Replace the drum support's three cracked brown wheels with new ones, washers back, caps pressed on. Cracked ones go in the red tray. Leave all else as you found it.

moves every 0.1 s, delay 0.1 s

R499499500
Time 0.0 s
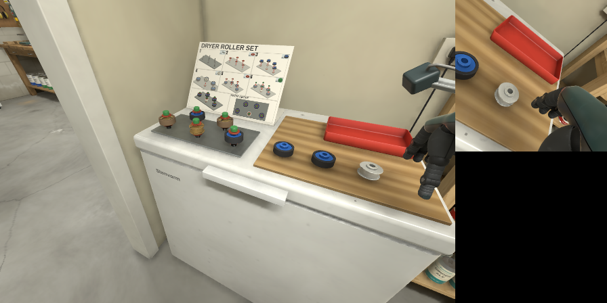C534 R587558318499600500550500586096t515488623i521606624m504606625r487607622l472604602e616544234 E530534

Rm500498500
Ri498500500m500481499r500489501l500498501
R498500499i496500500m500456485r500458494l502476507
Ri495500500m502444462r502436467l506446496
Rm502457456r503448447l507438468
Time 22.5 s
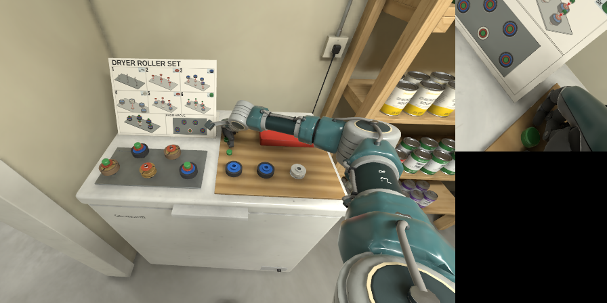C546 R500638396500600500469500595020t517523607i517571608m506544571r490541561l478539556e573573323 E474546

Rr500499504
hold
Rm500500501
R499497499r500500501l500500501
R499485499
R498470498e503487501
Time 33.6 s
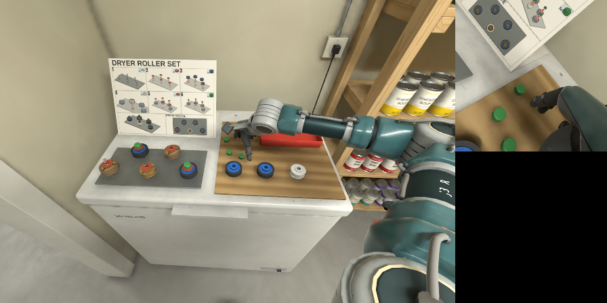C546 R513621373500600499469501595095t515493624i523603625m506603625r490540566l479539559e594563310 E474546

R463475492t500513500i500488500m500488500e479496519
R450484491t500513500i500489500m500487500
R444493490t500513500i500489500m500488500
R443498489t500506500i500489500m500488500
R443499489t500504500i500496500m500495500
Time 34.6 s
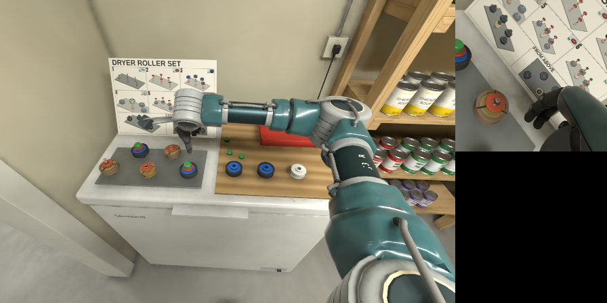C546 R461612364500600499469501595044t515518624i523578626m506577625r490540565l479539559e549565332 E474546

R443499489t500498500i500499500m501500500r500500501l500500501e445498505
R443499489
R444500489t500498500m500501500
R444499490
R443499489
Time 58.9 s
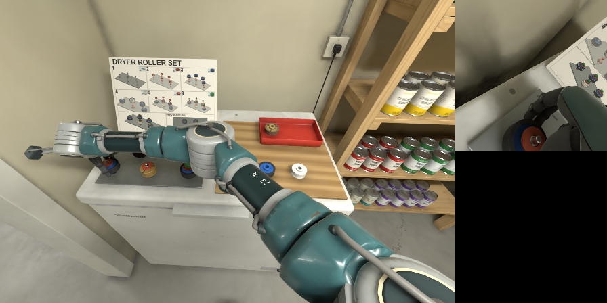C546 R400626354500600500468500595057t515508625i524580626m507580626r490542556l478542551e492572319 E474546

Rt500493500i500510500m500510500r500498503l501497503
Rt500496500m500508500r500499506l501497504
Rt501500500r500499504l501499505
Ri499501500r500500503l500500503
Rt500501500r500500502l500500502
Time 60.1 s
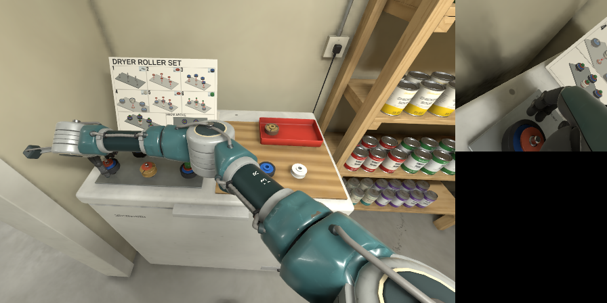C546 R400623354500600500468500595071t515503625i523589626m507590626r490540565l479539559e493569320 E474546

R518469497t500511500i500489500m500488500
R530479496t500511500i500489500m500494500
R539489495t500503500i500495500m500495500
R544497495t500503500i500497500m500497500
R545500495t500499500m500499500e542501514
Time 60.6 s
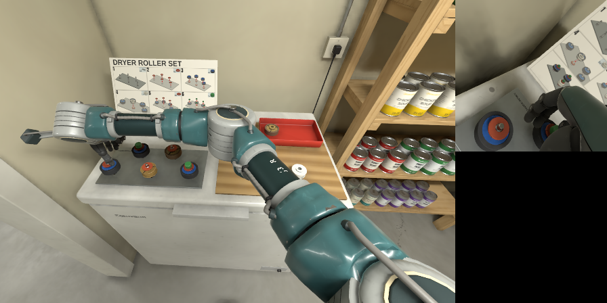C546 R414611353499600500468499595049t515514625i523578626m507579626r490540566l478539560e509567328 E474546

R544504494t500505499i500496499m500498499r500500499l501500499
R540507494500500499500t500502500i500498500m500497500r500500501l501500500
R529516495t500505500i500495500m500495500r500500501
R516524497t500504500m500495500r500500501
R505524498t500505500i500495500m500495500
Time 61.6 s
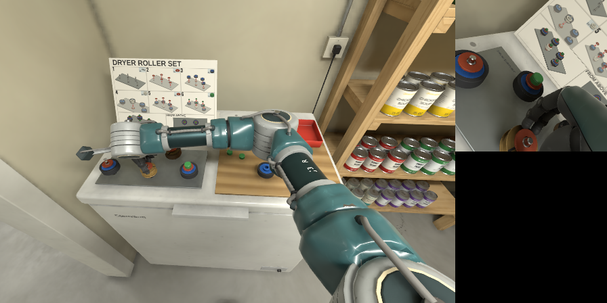C546 R434622351500600500468500595030t515523625i524568626m506567625r490540566l479539560e526573332 E474546

Rt500505499i500497499m500498499r500500499
Rt500509498i499494499m500497499r500500497l500500498
Rt501511497m500496498l500500497
Rt501512497i499493498m500495498r500500497
Rr500500497l501500497
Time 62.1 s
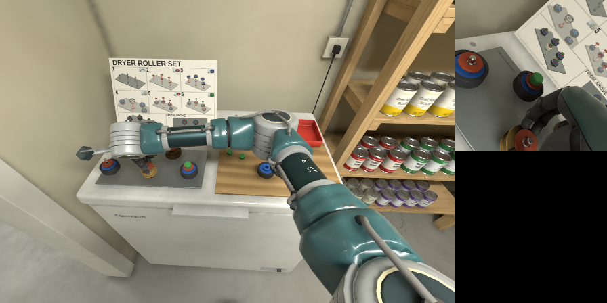C546 R434622351500600500468500595029t515524624i524568626m507566625r490540564l479539557e526573332 E474546

Ri499495499r500500497
R500499499i499496499r500500497l501501498
R500492499r500500497l500500498
R501483499e501489502
R509471499t500509498i500497499r500501497l500500498e509482504
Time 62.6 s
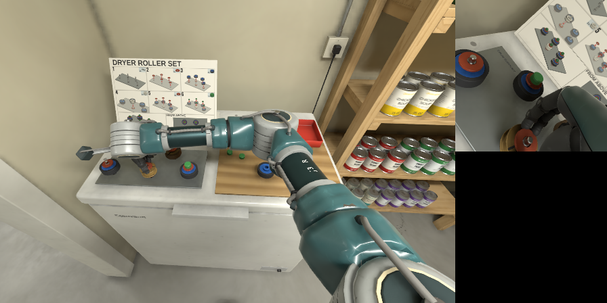C546 R434620350500600500468500595027t516525624i523566625m507566625r490540560l479540554e526571332 E474546

R520467499t499507499m499497499l500501498
R536475499
R548487500m500496499r500501499l500501499
R555495500t500509498l500501499
R555498500t501510497m500495498r499501499e555497493
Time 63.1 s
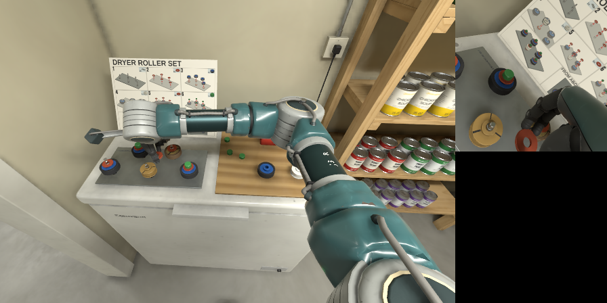C546 R451609351500600500469500595027t515524624i524566625m506567625r490541557l478541552e546566333 E474546

R554500499t501511497i499496499m500494498r499501499e556497489
R554500499t500508498i499497499m500495498e555496485
R555500500t500506499i499498500m500496499r500501499e555497480
R555500500r500501500e555495476
R555500500e555494471
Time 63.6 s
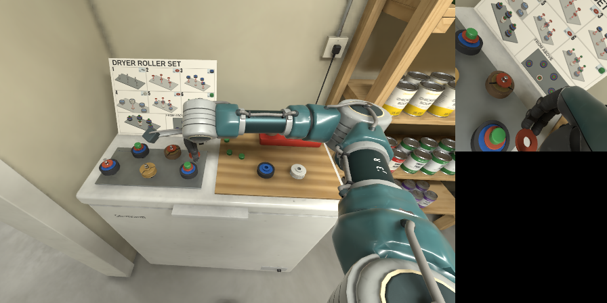C546 R480610352500600500468500595027t515525624i524566625m506567625r490542556l478541551e575564324 E474546

R555500500i500497499e552493467
R555499500
R554500500
R554499500
R554499500
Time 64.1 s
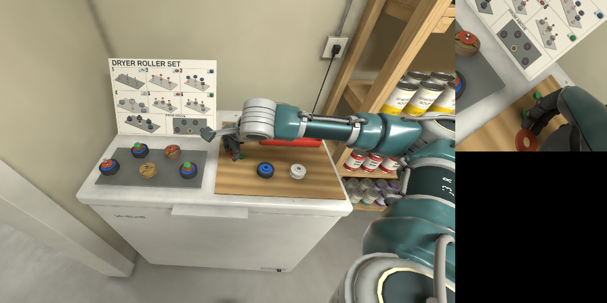C546 R509609353500600500468500595027t515525624i524566625m506567625r490543556l478541551e600560304 E474546

R555500500
R555500500
R555499500
R555499500
R555500501e517491454
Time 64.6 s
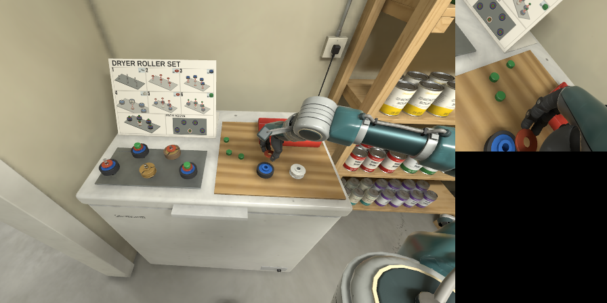C546 R538609353500600500468500595027t515525624i524566625m506567625r490543556l478541551e615553279 E474546

R552503500t499508499m500495498
R542510500t499509499m500494498
R529515500t500511498i499496500
R514512500
Rt500507498i500498499m500495498
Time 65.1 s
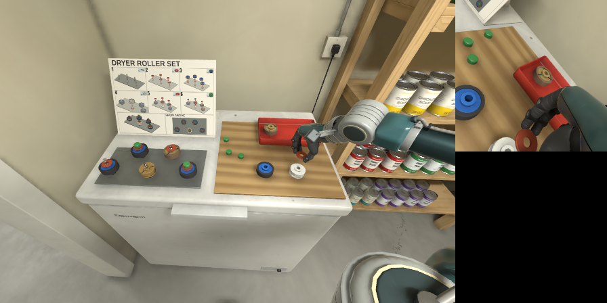C546 R560613354500600500469500595026t515525624i524566626m507567625r490543556l478541551e618549267 E474546

Ri500498499
R499499499
R499501499
R497510498
R495520496
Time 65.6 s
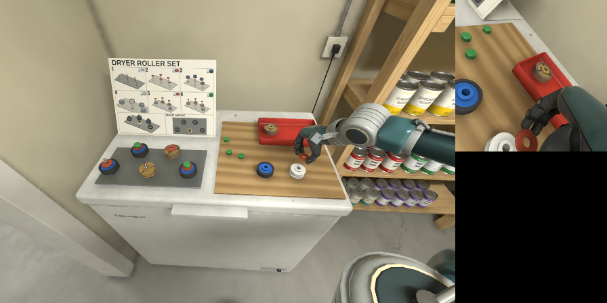C546 R561614354500600500469500595027t515524624i524566625m507566625r490543556l478541551e618549267 E474546

R496525497
R498524498
R499518499
R499510499t500505499i500499500m500497499
R499504499t500502500m500499500
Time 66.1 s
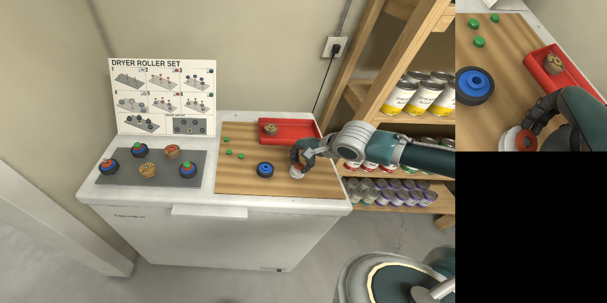C546 R560625353500600500468500595027t515524624i524566625m507566625r490543556l478541551e617550270 E474546

Rt500499500i500501500m500501500
Rt500499500i500501500m500501500
Rt500498500i500502500m500502500
Rt500498500i500503500m500502500
Rt500494500i500508500m500506500r500499501l500499501
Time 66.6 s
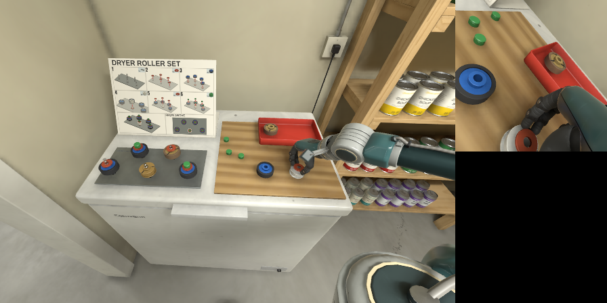C546 R560626353500600500468500595031t515522624i524568625m507569625r490543556l478541551e617550270 E474546

Ri500508500m500507500r500498504l501498503
Rl501498505
Rm500503500r500498504l500499503
Rr500499505l500500502
Rl500500502
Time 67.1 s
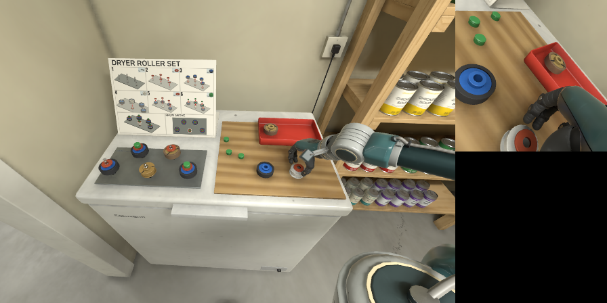C546 R560626353500600500468500595044t515517624i524576625m507576625r490540561l478539555e617550270 E474546

Rr500501503
Rr500500502
Rr500500502l501500502
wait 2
R498484499t500495500i499506500m499506500l500500501
R493469499t500491500i499509500m499509500
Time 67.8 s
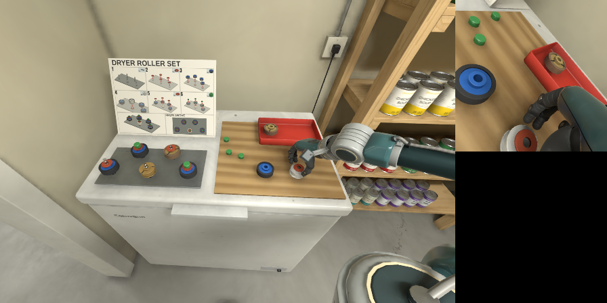C546 R560626353500600500468500595045t515517624i524576625m507576625r490540566l479539559e617549269 E474546

R479464498e500504502
R463469498e496509517
R452481499e492510530
R446493499
R444498498
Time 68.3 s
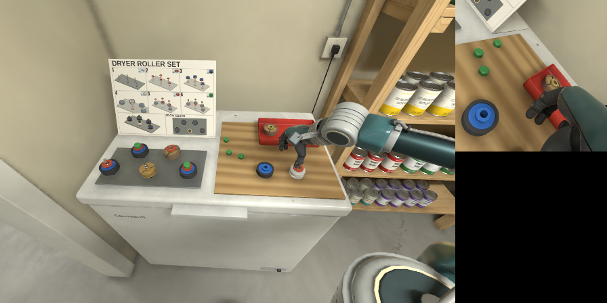C546 R543612353500600500469500595062t515508624i523585625m506585625r490540566l479539559e614553280 E474546

R444499498
R444499498
R444500497
R444500497
R444499498e460510544
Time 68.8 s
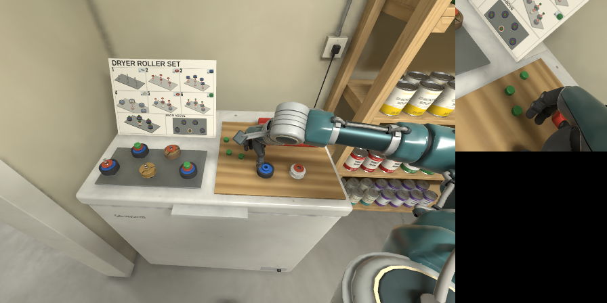C546 R514612352500600500469500595062t515508624i523585625m506585625r490540566l479539559e599560305 E474546

R444499498e457508541
R444499498e452507538
R445500497
R445499497
R444499498
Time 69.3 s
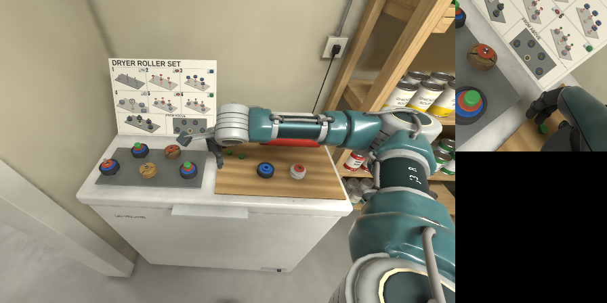C546 R485612351500600499469501595062t515508624i523585625m506585625r490540566l479539559e574565324 E474546

R444499498
R444499497e446503517
R444499497e445501513
R444499498e445501509
R445501498e446501505
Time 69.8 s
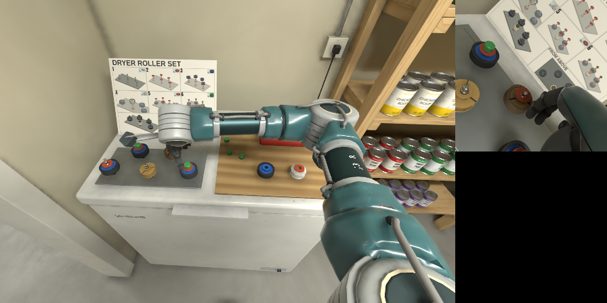C546 R456612351500600499469501595062t515508624i523585625m506585625r490540566l479539559e544567333 E474546

R447506498
R451513497t500504500i500497500m500497500
R469524498t500507500i500495500m500495500
R489532499
R501529499t500505500i500495500m500495500
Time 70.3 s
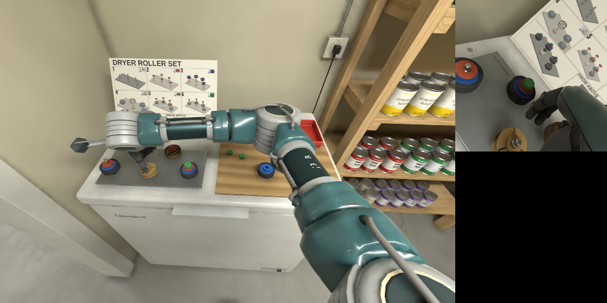C546 R434619350501600500468501595054t515512624i523581625m506582625r490540566l479539559e526572332 E474546

R501520499t500504500i500495500m500495500e499509498
R499509499t500504500i500495500m500495500e498503499
R499503498t500499500i500495500m500495500
Ri501500500m501495500
Rt501504500i500499500m500499500
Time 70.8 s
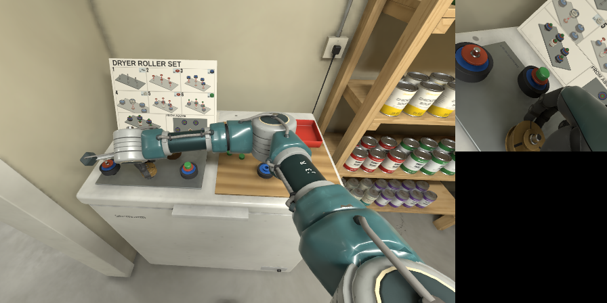C546 R434627350500600500468500595046t514514624i523575626m506575625r490540566l479539559e526574331 E474546

R500500499t501513499i500496499m500498499r500500498l500500498
Rt502519497i499492498m500495498r500500497l501500497
Rt501518497m500493498
Rt501518497i499490499m500491498r500500497l501501497
R500497499r500500497
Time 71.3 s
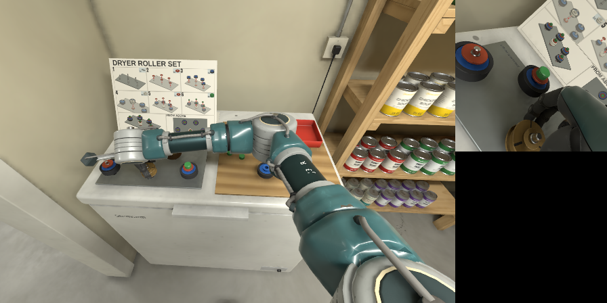C546 R434627350500600500468500595043t515517624i524575625m506575625r490540563l479539556e526574331 E474546

R500488499l500501498
R500477499r500500497l500500498
R499469498
R503466499r500501497l500501498e501483503
R518471506e517484504
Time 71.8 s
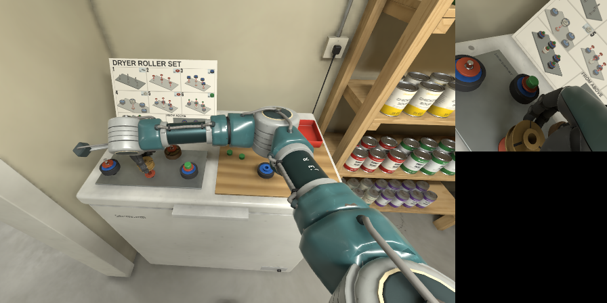C546 R435616350500600500468500595043t515517624i524575626m506575625r490540559l479540553e526569332 E474546

R536479515e536487504
R548489520r500501498l500501499
R550495520
R550499520
R549500520r499501499e548497492
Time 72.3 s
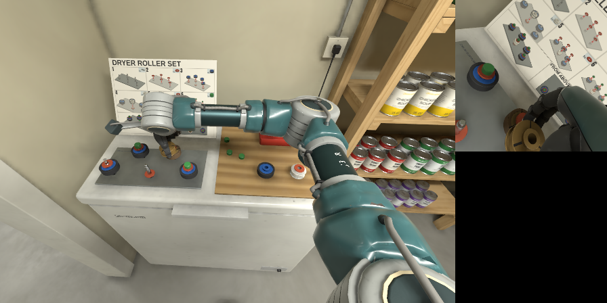C546 R457610361500600500468500595043t515517624i524575626m506575625r490542557l478542551e549565332 E474546

R550500520
R550499520
R551499521
R550500520
R550499520e537496482
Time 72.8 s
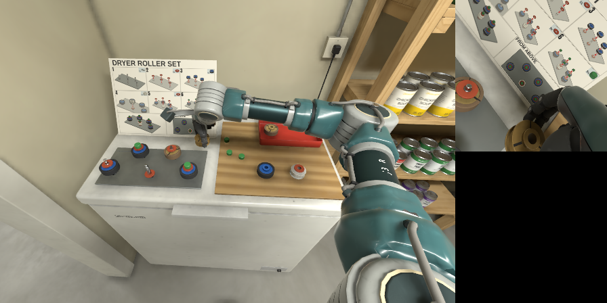C546 R484610372500600500468500595043t515517624i524575626m506575625r490542556l478542551e572564325 E474546

R550499520e535493481
R551499521
R551499521
R550499521
R550499520
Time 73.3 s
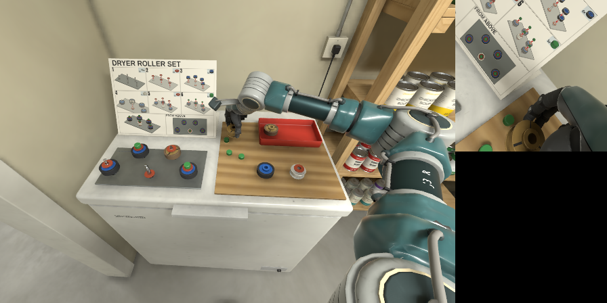C546 R511610384500600500468500595043t515517624i524575626m506575625r490542556l478542551e589562315 E474546

R550499520
R550499521
R550499521
R550499521
R550499520
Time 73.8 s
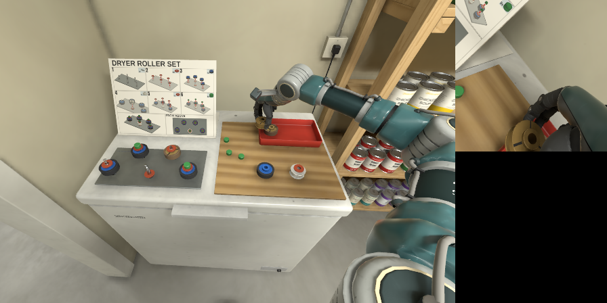C546 R538610396500600500468500595043t515517624i524575626m506575625r490542556l478542551e597561307 E474546

R550500520
R549506520
R545513519e500500500
R531523513
R516526506
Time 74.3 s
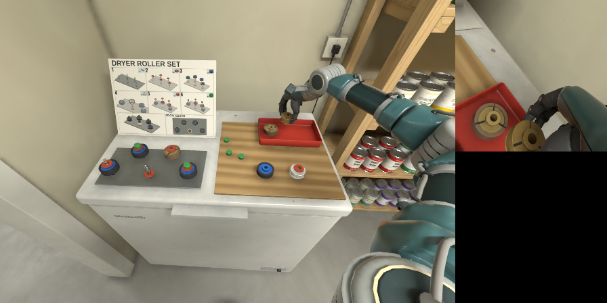C546 R561615406500600500469500595043t515517624i524575626m506575625r489542556l478542551e598561306 E474546

R505520500
hold
R499499498501500500500
hold
R499499499
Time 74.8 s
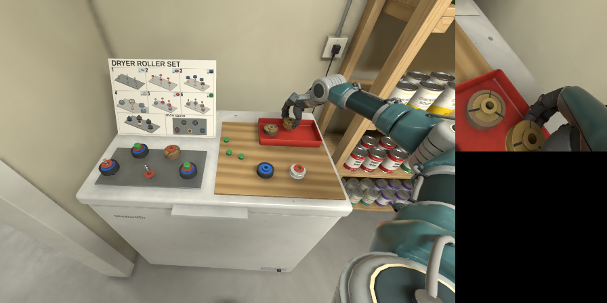C546 R563621406500600500469500595043t515517624i524575626m506575625r489542556l478542551e598562306 E474546

R499501499
R498512499
R498522498
R499524498
R500518499t501513498i500493499m500494499
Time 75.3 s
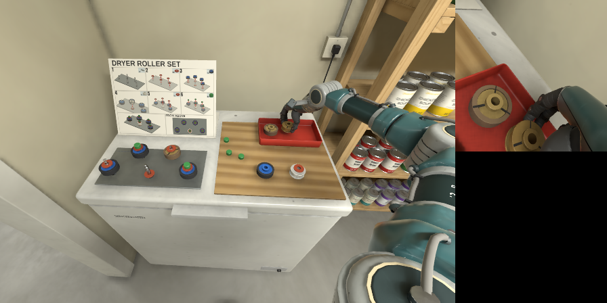C546 R562628406500600500468500595043t515517624i524575626m506575625r489542556l478542551e597564306 E474546

R500509499t500505500i500498500m500498500
R499502498t500499500i500501500m500501500
Rt500499500m500501500
Rt500498500i500502500m500502500
Rt500498500i500502500m500502500
Rt500495500i500507500m500506500r500499501l500499501
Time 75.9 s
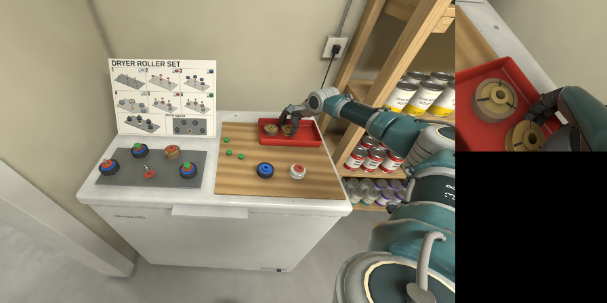C546 R563631406500600500469500595048t514514625i524577626m506577625r489542556l478542551e597565307 E474546

Rt500493500i500509500m500508500r501497503l500500503
Rt501495500i500507500r500499506l500499504
Rr500499505l501497504
Rl501498504
Rm500501500r500500502
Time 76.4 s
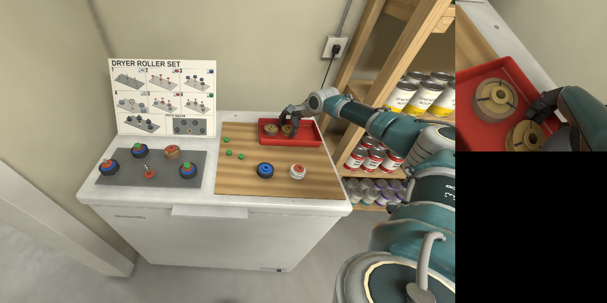C546 R563631406500600500469500595062t515508625i524586626m506585625r490540562l479539557e597565307 E474546

Rr500500502l500500503
Rr500500502
Rr500500502
R499496498r500500502
R499482498
R499469494
R499467476
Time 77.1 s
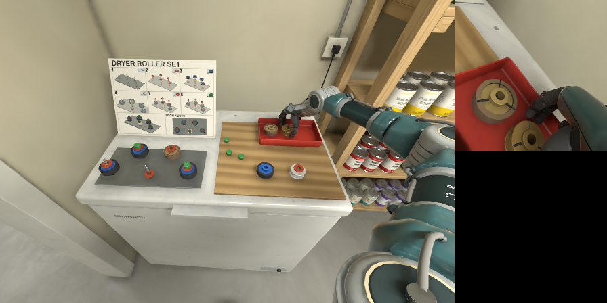C546 R562626406500600500468500595063t515508625i524586626m506586625r490540566l478539559e598563305 E474546

R498475457
R498485445l501500500
R497494441
R496500441
R496501441e520487460
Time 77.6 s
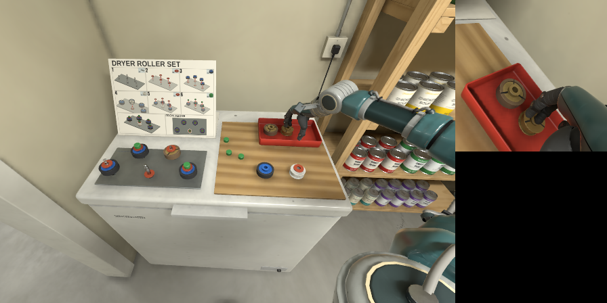C546 R561617383500600501469499595063t515508625i524586626m506586625r490540566l479539559e611555287 E474546

R496502441e517488458
R497503442e513488460
R497511452
R497516467
R498513483
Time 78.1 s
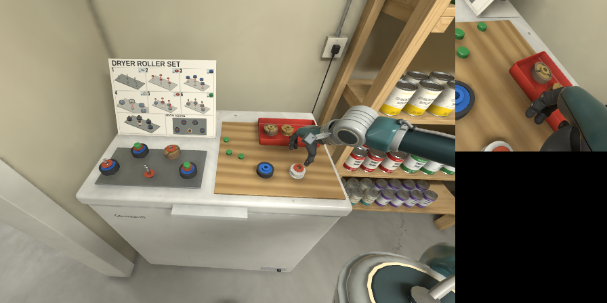C546 R560620356500600501469499595063t515508625i524586626m506586625r490540566l479539559e617549270 E474546

hold
hold
hold
hold
hold
R499510498t500505500i500496500m500495500
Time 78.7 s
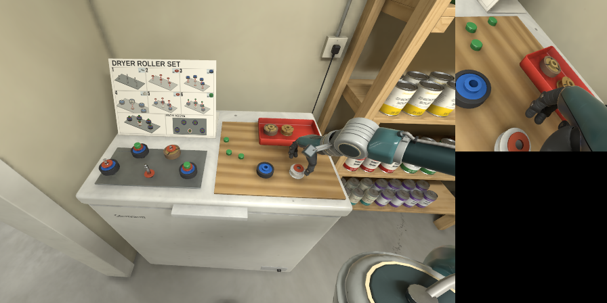C546 R560622354500600500468500595063t515508625i524586626m506586625r490540566l479539559e618549269 E474546

R499519498
R500521499m500495500
R500517499t500504500i500495500m500495500
R499510499t500504500m500495500
Rt500504500i500495500m500495500
